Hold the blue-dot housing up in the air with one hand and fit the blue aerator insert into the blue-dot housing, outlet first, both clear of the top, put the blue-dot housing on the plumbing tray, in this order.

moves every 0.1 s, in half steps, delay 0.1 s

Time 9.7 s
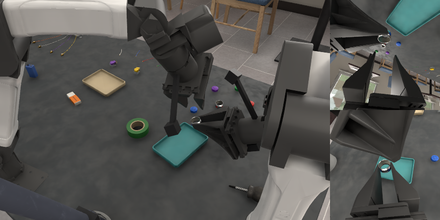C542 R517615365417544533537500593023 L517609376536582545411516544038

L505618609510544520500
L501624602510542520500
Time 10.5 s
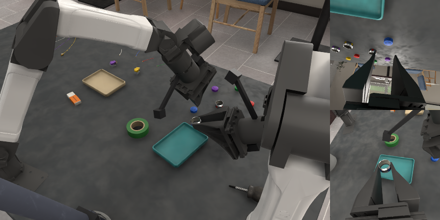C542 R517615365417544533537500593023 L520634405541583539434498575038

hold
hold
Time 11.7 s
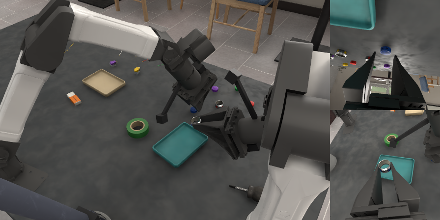C542 R517615365417544533537500593023 L521641408542583538435498576038

hold
L497512502497512502500
L500506503496520501500
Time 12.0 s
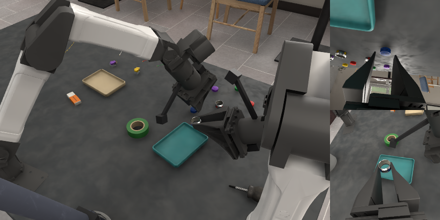C542 R517615365417544533537500593023 L521642408541583538435498576038

L500504503494524502500
L500504503496520501500
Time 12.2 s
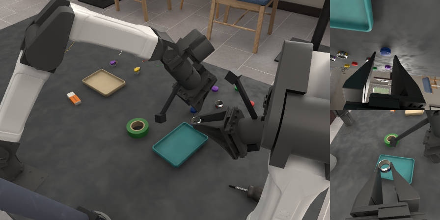C542 R517615365417544533537500593023 L521642408543583535439498579038

L501502502497514500500
hold
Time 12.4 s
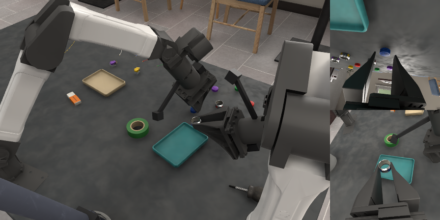C542 R517615365417544533537500593023 L521642408545584531444499583038

hold
hold
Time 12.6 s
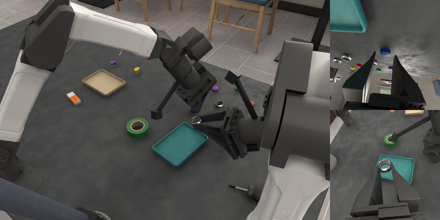C542 R517615365417544533537500593023 L521642407546584530446499584038

L500508500501492502500
L500514497503484500500
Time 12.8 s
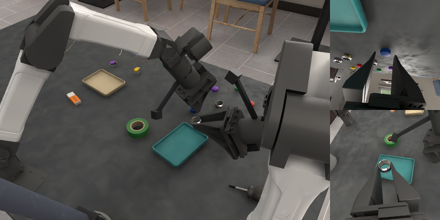C542 R517615365417544533537500593023 L521642407546584529447500585038

L501512502503478500500
L504508499503480500500
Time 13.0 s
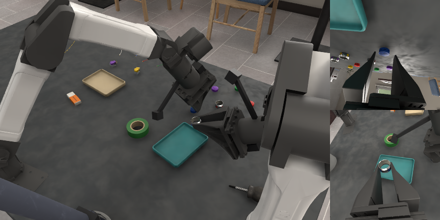C542 R517615365417544533537500593023 L521642408544584533442499581038

L504508495503486500500
L505508494501490502500
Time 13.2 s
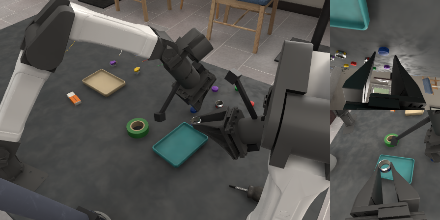C542 R517615365417544533537500593023 L521642408543583535438499579038

L504508495501494502500
hold
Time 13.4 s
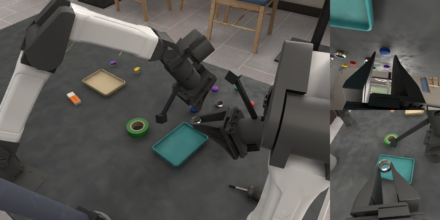C542 R517615365417544533537500593023 L522642407542583537435498576038

L502506499
hold
L502506499501500502477
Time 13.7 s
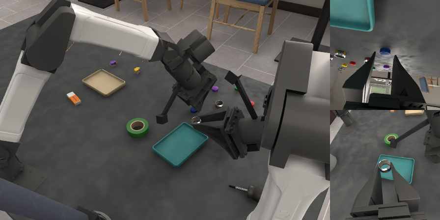C542 R517615365417544533537500593023 L522642407542583538435498576038

hold
hold
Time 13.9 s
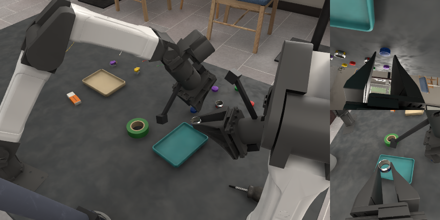C542 R517615365417544533537500593023 L522642407542583538435498576036

hold
L503504498
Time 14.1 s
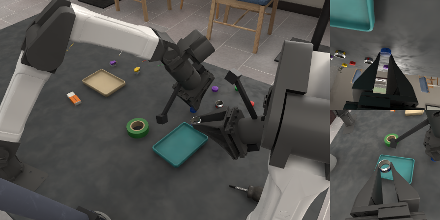C542 R517615365417544533537500593023 L522642407541583538435498576020

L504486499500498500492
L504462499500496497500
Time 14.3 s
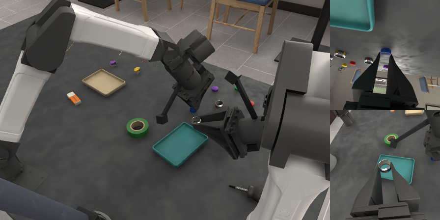C542 R517615365417544533537500593023 L522642407541583538435498576020

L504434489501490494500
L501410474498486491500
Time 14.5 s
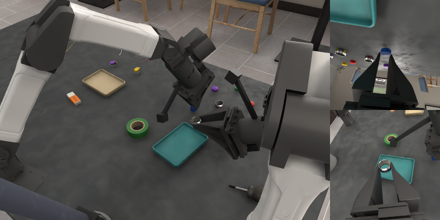C542 R517615365417544533537500593023 L522640407541583538434498575020

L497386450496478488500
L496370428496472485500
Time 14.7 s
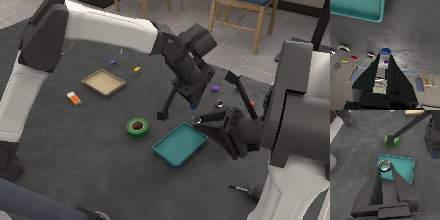C542 R517615365417544533537500593023 L521635405540583539431500572020

L493368410495468484500
L488376401494466485500
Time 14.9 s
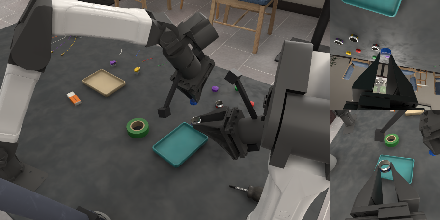C542 R517615365417544533537500593023 L521627400539583540426502568020

L485392394492466486500
L484410389492466486500
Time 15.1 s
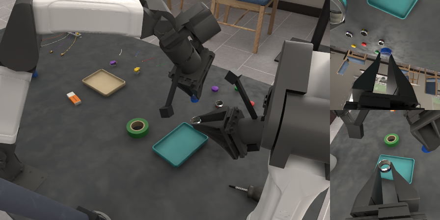C542 R517615365417544533537500593023 L520616390538582542419508558020

L484444392494468489500
L483476405497474492500
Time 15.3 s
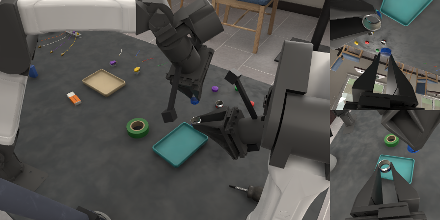C542 R517615365417544533537500593023 L519610380537582544414512550020

L486494428498480494500
L491496452498486494500
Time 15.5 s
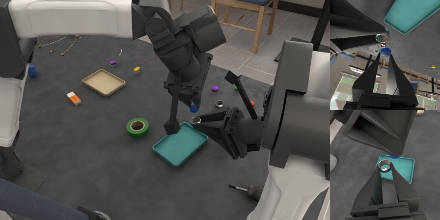C542 R517615365417544533537500593023 L518609374535582545411513544020

L491496472
hold
